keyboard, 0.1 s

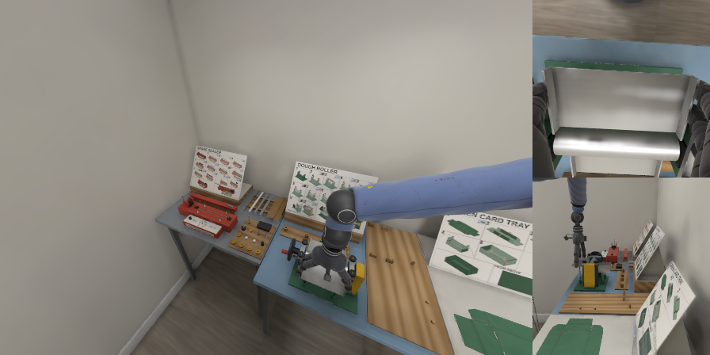R 209 688 344, 2 100 1, -91 1 41, 152, tips 0 -92 176, 15 87 178, -15 88 178. Base. Camera 831, 0 56 83, 100 0 0

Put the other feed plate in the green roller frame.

> f3 x10
